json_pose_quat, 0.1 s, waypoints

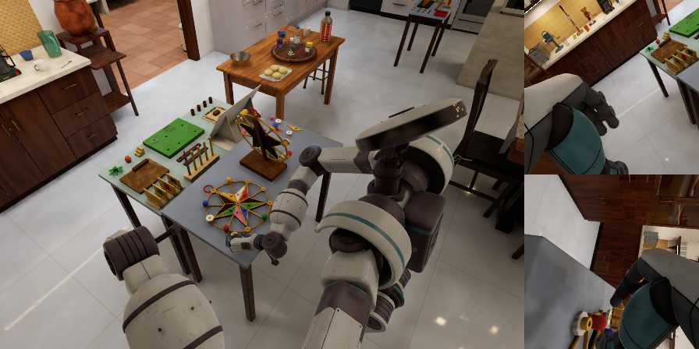R 544 145 867, 72 -46 -52, 55 83 3, 27, tips 21 26 153, 22 92 155, 8 54 93. L 464 582 1333, 4 0 -100, -100 0 -4, 50, tips 21 -23 153, 34 -93 155, 9 -93 155. Base. Camera -61 690 2085, 44 -54 -71, -79 -62 -2
{"right": {"position": [0.544, 0.145, 0.867], "rotation": [0.470, 0.258, 0.834, -0.130], "gripper": 0.027, "thumb": [0.021, 0.026, 0.153], "index": [0.022, 0.092, 0.155], "middle": [0.008, 0.054, 0.093]}, "left": {"position": [0.464, 0.582, 1.333], "rotation": [0.014, -0.707, 0.707, -0.011], "gripper": 0.050, "thumb": [0.021, -0.023, 0.153], "index": [0.034, -0.093, 0.155], "middle": [0.009, -0.093, 0.155]}, "base": [0.000, 0.000, 0.000]}

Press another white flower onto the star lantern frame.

{"right": {"position": [0.543, 0.145, 0.860], "rotation": [0.510, 0.251, 0.810, -0.144], "gripper": 0.026, "index": [0.022, 0.088, 0.154]}, "left": {"rotation": [0.012, -0.705, 0.709, -0.012], "gripper": 0.051, "thumb": [0.021, -0.022, 0.153]}}
